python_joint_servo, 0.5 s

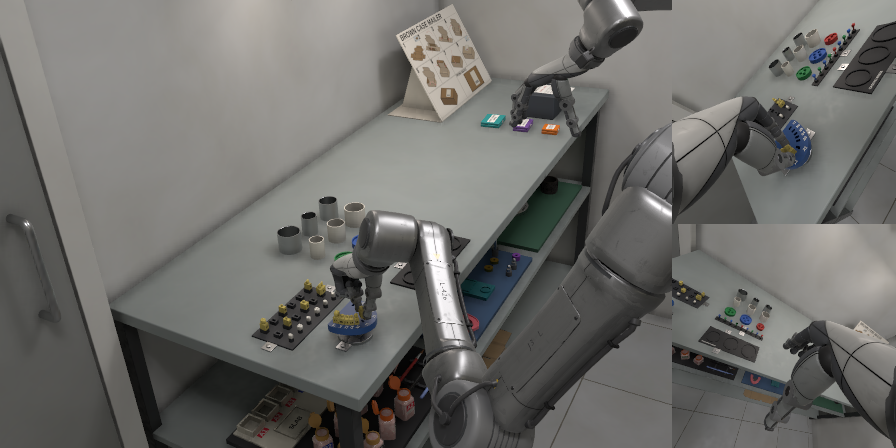R joints 56 77 -45 129 -119 80 -115, 515 -249 308, 0 0 -100, 100 0 0, 104, tips 9 -10 133, 25 112 135, 7 113 135, -11 113 131. L joints 20 24 -31 108 14 -77 30, 621 173 72, 0 0 -100, -98 21 0, 2, tips 16 -38 134, 17 -64 135, 7 -48 70, -11 -45 62. Torso joints 861. Base. Camera -137 938 843, 64 -60 -48, -72 -69 -8
right.servo_j([0.985, 1.349, -0.782, 2.248, -2.070, 1.393, -2.012])
right.gripper.move(0.104)
right.move_thumb(0.009, -0.010, 0.133)
right.move_index(0.025, 0.112, 0.135)
right.move_middle(0.007, 0.113, 0.135)
right.move_ring(-0.011, 0.113, 0.131)
left.servo_j([0.347, 0.415, -0.534, 1.876, 0.245, -1.346, 0.518])
left.gripper.move(0.002)
left.move_thumb(0.016, -0.038, 0.134)
left.move_index(0.017, -0.064, 0.135)
left.move_middle(0.007, -0.048, 0.070)
left.move_ring(-0.011, -0.045, 0.062)
torso.move(0.861)
base.move(0.000, 0.000, 0.000)

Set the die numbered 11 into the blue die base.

left.servo_j([0.337, 0.421, -0.530, 1.876, 0.249, -1.316, 0.508])
left.gripper.move(0.000)
left.move_thumb(0.016, -0.046, 0.132)
left.move_index(0.018, -0.058, 0.133)
